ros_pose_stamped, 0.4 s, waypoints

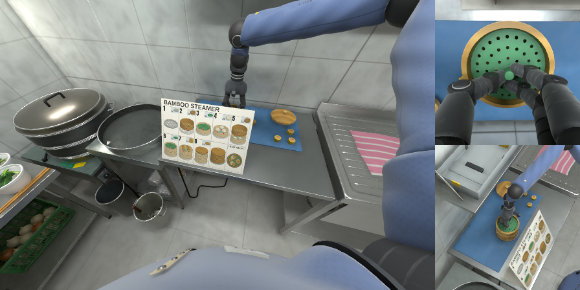R 812 -133 135, 1 2 -100, 35 94 3, 0, tips 0 -12 176, 15 14 179, -15 6 176. Base. Camera 135 -9 619, 66 -3 -75, -5 -100 0
pose: {position: {x: 0.8120, y: -0.1326, z: 0.1348}, orientation: {x: 0.178, y: 0.984, z: 0.012, w: 0.003}}
gripper: {position: 0.0000}
thumb: {thumb_x: 0.0000, thumb_y: -0.0119, thumb_z: 0.1762}
index: {index_x: 0.0152, index_y: 0.0135, index_z: 0.1788}
middle: {middle_x: -0.0152, middle_y: 0.0057, middle_z: 0.1762}
base: {forward: 0.0000, left: 0.0000, turn_left: 0.000}

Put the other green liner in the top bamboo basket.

pose: {position: {x: 0.8120, y: -0.1325, z: 0.1063}, orientation: {x: 0.178, y: 0.984, z: 0.013, w: 0.004}}
thumb: {thumb_x: 0.0000, thumb_y: -0.0050, thumb_z: 0.1738}
index: {index_x: 0.0152, index_y: 0.0045, index_z: 0.1758}
middle: {middle_x: -0.0152, middle_y: 0.0053, middle_z: 0.1760}
